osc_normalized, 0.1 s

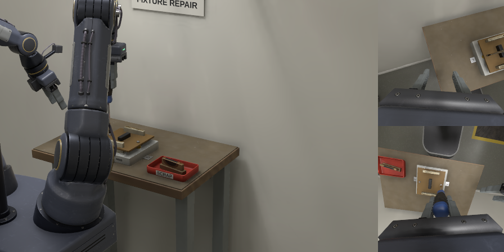R 471 53 209, 0 0 -100, -24 97 0, 29. L 462 245 119, 39 -16 -91, -37 -93 0, 58. Base. Camera -914 -1062 769, 80 48 -37, 52 -86 0

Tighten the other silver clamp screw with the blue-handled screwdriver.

[-0.002, 0.006, 0.000, -0.007, -0.008, -0.313, 1.00, 0.000, 0.000, 0.000, 0.000, 0.000, 0.000, -0.06, 0.000, 0.000, 0.000]
